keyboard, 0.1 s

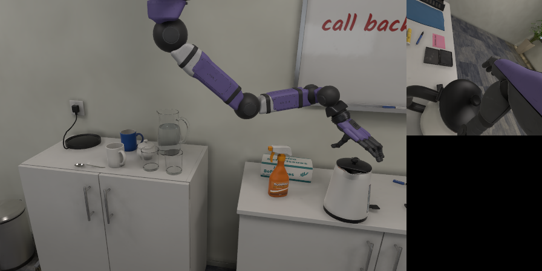R 556 438 1003, 8 99 6, 70 -2 -71, 93, tips 15 -35 106, 21 129 101, 4 130 104, -12 130 102, -32 122 79. Base. Camera 607, 0 35 94, 100 -1 0

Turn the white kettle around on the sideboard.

> f4 i1 e4 index 0 2 -2 middle 0 2 -2 ring 0 -1 1
